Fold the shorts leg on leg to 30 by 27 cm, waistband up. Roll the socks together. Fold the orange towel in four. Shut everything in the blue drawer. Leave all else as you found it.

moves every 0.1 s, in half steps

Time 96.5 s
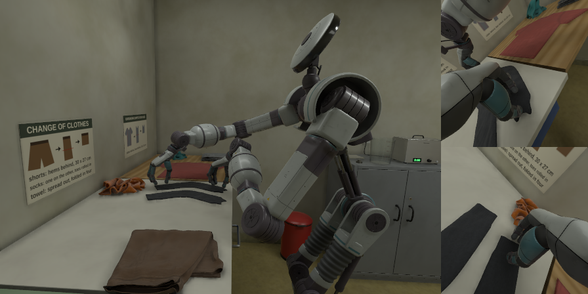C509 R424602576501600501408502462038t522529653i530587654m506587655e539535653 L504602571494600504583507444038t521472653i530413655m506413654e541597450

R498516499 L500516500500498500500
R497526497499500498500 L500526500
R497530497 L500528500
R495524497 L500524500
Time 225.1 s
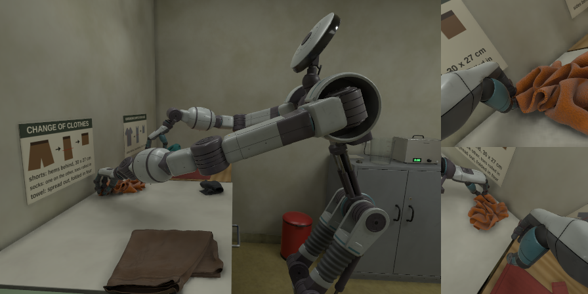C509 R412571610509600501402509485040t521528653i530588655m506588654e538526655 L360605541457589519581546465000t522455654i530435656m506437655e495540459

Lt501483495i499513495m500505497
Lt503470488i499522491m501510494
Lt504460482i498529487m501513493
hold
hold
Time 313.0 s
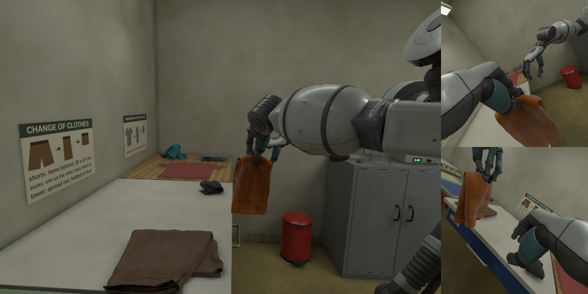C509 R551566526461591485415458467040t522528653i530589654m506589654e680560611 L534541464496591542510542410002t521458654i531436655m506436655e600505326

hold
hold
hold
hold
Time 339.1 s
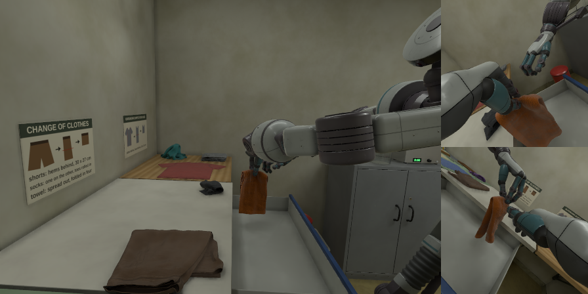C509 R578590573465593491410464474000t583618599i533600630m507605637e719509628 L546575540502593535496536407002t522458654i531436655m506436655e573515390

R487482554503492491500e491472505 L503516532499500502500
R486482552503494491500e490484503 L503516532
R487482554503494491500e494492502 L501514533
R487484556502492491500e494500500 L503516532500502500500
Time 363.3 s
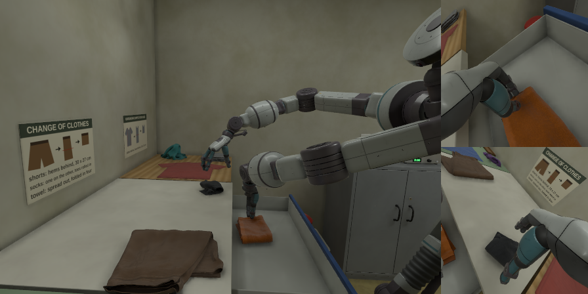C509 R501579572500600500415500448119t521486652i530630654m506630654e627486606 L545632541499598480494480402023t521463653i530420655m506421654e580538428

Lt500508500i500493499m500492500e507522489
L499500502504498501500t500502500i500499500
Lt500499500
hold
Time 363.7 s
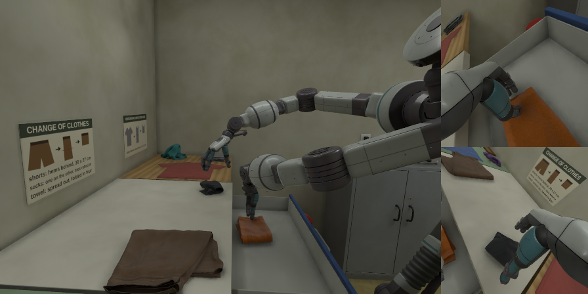C509 R501580572500600500415500448119t521486652i530630654m506630654e627486606 L545632542499598483494482402038t521471653i530413655m506413654e581542426

Li500501500
hold
hold
L501498516
L501498531502502499500
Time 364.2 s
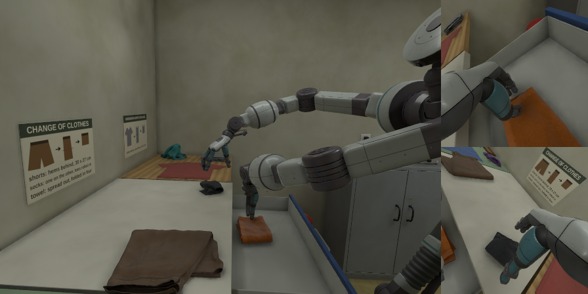C509 R501579572500600500415500448119t521486652i530630654m506630654e627486606 L545632543499598483494483402037t521470653i530414655m506413654e581542427

L503496537504502499500
L500496529504500499500
L499494519504500499500
L502490512504500501500
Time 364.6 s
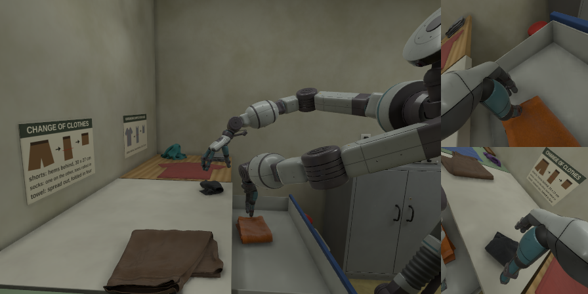C509 R501579572500600500415500448119t521486652i530630654m506630654e627486606 L545631549500599485494485401037t521470653i530414655m506413654e583542432

L503476503506500500500
L503458495508498500500
L503442489510498499500
L504432484510498499500
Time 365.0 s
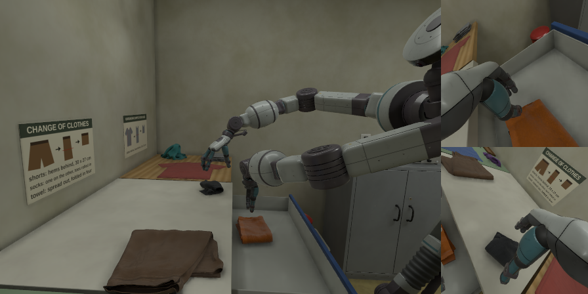C509 R501579572500600500415500448119t521486652i530630654m506630654e627486606 L546624549500600490494490401036t521470653i530414655m506413654e580540426

L502430479506498500500
L499432469502496499500
L496434453
L492432440499496498500
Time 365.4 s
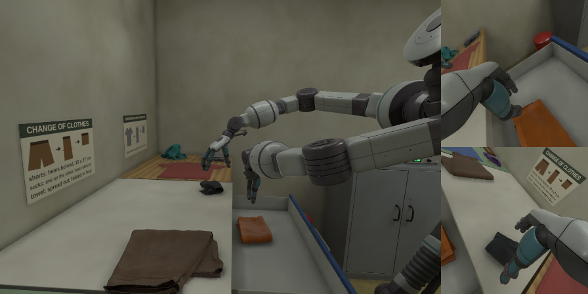C509 R501579572500600500415500448119t521486652i530630654m506630654e627486606 L546610543499600493496493400036t521470653i530414655m506413654e577533415

L492434425
L492434419499498498500
L491440413499498498500
L490442411499496498500
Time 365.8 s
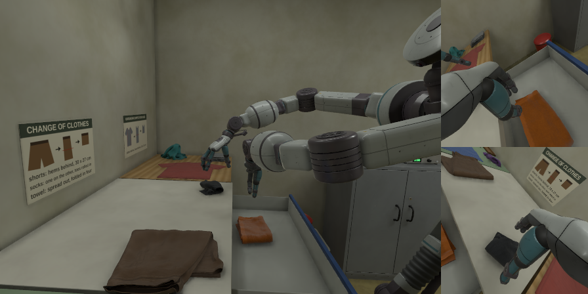C509 R501579572500600500415500448119t521486652i530630654m506630654e627486606 L544596527499600493498493400036t521470653i530414655m506413654e574527398

L490450411
L489456416499498498500
L489464420499498498500
L490468424498498499500
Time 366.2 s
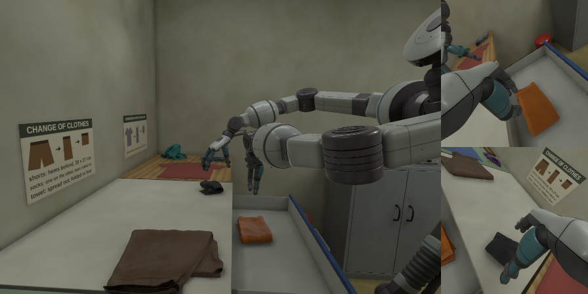C509 R501579572500600500415500448119t521486652i530630654m506630654e627486606 L542587510500600494500494400036t521470653i530414655m506413654e575522381

L488470424498498499500
L488470426498498499500
L484470425498498499500
L484470425498498499500e514474442
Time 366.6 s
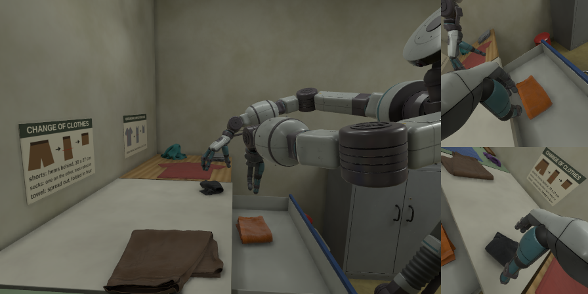C509 R501579572500600500415500448119t521486652i530630654m506630654e627486606 L540581495500600492502492400036t521470653i530414655m506413654e578519368

L483474424498498499500
L483478424498498499500
L481480422498496499500
L479480423
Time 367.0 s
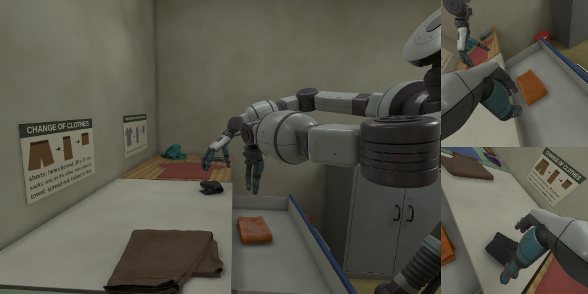C509 R501579572500600500415500448119t521486652i530630654m506630654e627486606 L537576479501600491504491400036t521470653i530414655m506413654e582515357

L479484423
L477486423498498501500
L477492421
L480494425498498499500
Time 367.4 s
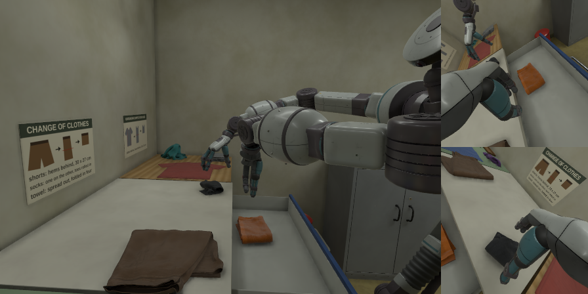C509 R501579572500600500415500448119t521486652i530630654m506630654e627486606 L533573466500600491505491401036t521470653i530414655m506413654e587514346

L486498452
L494498481
L500500500498500501500
hold
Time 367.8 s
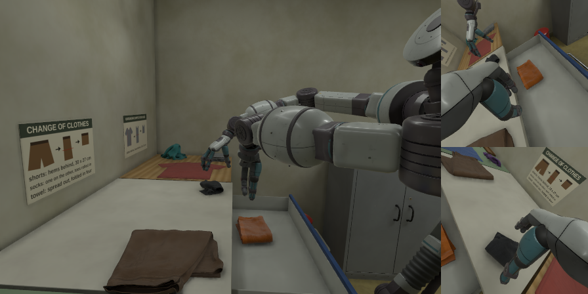C509 R501579572500600500415500448119t521486652i530630654m506630654e627486606 L531573457501600490505490401036t521470653i530414655m506413654e589514343

hold
R493510492
R485524486500502500500
R479536479
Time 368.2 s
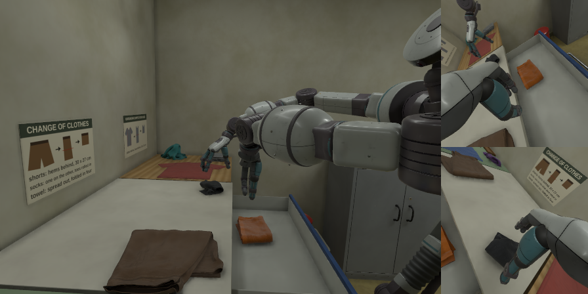C509 R501581571500600500415500448119t521486652i530630654m506630654e625487605 L531573457501599490506490401036t521470653i530414655m506413654e589513343

R478540482502504499500 L498502501
R480546481
R483548486500504500500
R489552491
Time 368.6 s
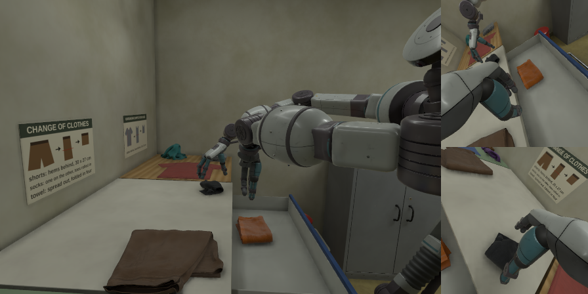C509 R496590567501600500413501450119t521486652i530630654m506630654e619491601 L530573457501599490506489401036t521470653i530414655m506413654e589514343

R492552494
R495552497
R496548499
R500546500
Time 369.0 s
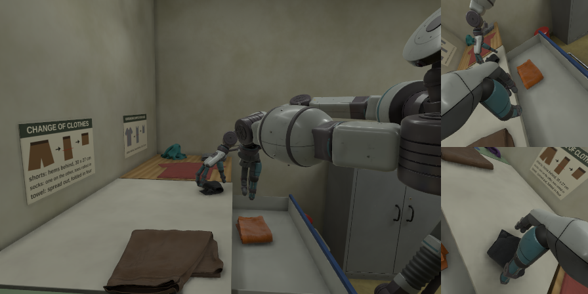C509 R495601566501600500413500451119t521486652i530630654m506630654e617497598 L530573457501599490506489401036t521470653i530414655m506413654e589514343

R500538500
R500522500
R500508500
hold
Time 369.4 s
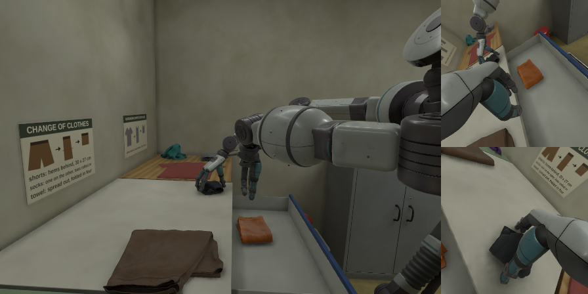C509 R495606566500600500413500451119t521486652i530630654m506630654e616500598 L530573457501599490506490401036t521470653i530414655m506413654e589513343

hold
hold
Rt500505501i500493501m500496500
R500502500t500509501i500490501m500493500
R500502500500502500500t500512501i500488500m500490500
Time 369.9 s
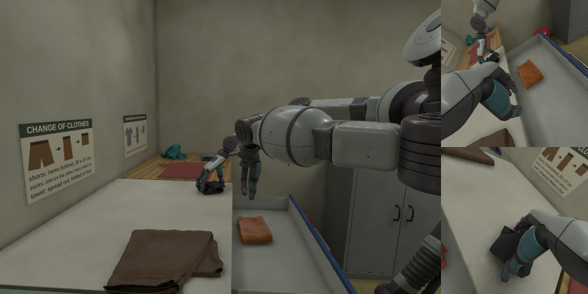C509 R495606566500600500413500451115t521489652i530623655m506627654e616500598 L530573457501599490506490401036t521470653i530414655m506413654e589514343

R500502500t500512501i500490500m500489500e497492497
Ri500490500m500489500
Ri500490500m500489500
R500502500t500501498i500489500m500489500
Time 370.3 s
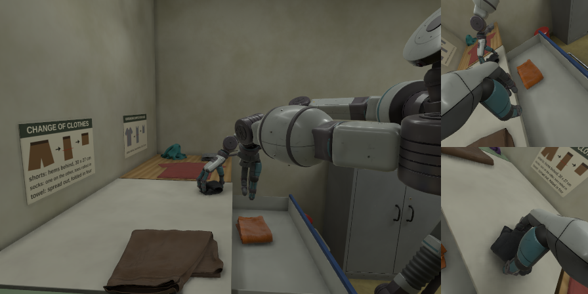C509 R495606566500600500413500451087t521502654i530608654m506611654e615500597 L531573457501599490506490401036t521470653i530414655m506413654e589513343

Rt500505499i500489500m500489500
Rt500508500i500489500m500489500
Rt500510500i500489500m500489500
Rt500511500i500489500m500489500
